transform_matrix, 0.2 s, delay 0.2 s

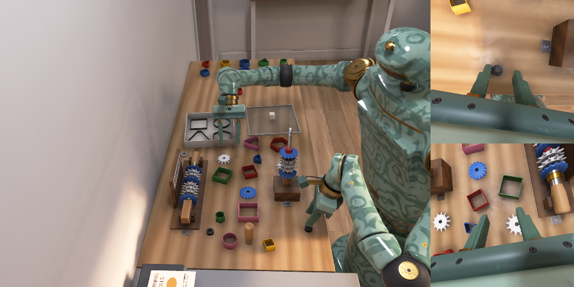R 580 -261 99, 15 57 -81, 97 -25 1, 48. L 433 99 49, 30 -16 -94, -44 -90 1, 38. Base. Camera 818 816 937, -13 -78 -61, -97 22 -6
right matrix: 0.197 0.969 0.149 0.580 0.787 -0.247 0.566 -0.261 0.585 0.005 -0.811 0.099; gripper: 0.048
left matrix: 0.843 -0.444 0.304 0.433 -0.414 -0.896 -0.160 0.099 0.343 0.009 -0.939 0.049; gripper: 0.038
base: 0.000 0.000 0.000

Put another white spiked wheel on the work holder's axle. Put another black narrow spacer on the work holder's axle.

right matrix: 0.271 0.944 0.187 0.595 0.787 -0.329 0.522 -0.278 0.554 0.005 -0.832 0.056
left matrix: 0.843 -0.444 0.303 0.432 -0.415 -0.896 -0.160 0.099 0.343 0.010 -0.939 0.049
